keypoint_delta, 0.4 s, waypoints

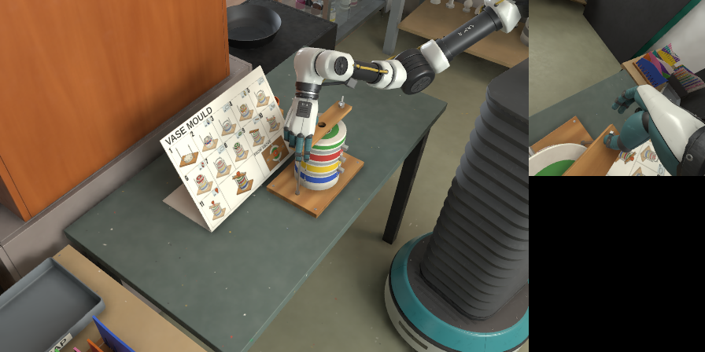R 110 919 975, 0 100 0, -24 0 -97, 50, tips 14 11 124, 24 75 125, 6 75 125, -10 40 66, -22 39 59. Base. Camera 1148, 0 72 69, 100 0 0

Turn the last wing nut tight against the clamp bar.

R473500494497500489502499510t504512500i501501500m500500500r500501499l500500499 B500500501
